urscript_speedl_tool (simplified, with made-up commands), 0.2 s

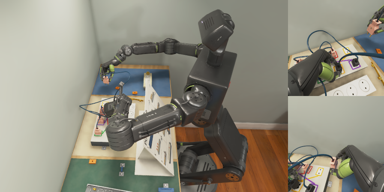R -233 806 979, -13 75 -65, -99 -4 15, 17, tips 15 23 124, 16 66 125, 7 45 63, -10 43 55, -22 42 50. L -165 882 793, 16 87 47, 99 -16 -4, 11, tips 15 -29 124, 16 -63 125, 7 -45 63, -10 -43 56, -22 -41 51. Base. Camera 1768, 0 70 72, 100 -1 0

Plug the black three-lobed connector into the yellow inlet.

right: speedl(in_tool([0.001, -0.002, -0.001, 0.00, 0.00, 0.00]), a=5)
right: rq_move(250)
right: set_thumb([0.000, 0.000, 0.000])
right: set_index([0.000, 0.000, 0.000])
right: set_middle([0.000, 0.000, 0.000])
right: set_ring([0.000, 0.000, 0.000])
right: set_little([0.000, 0.000, 0.000])
left: speedl(in_tool([-0.007, 0.002, 0.017, 0.00, 0.00, 0.00]), a=5)
left: rq_move(255)
left: set_thumb([0.000, 0.000, 0.000])
left: set_index([0.000, 0.000, 0.000])
left: set_middle([0.000, 0.000, 0.000])
left: set_ring([0.000, 0.000, 0.000])
left: set_little([0.000, 0.000, 0.000])
set_base([0.000, 0.000, 0.00])
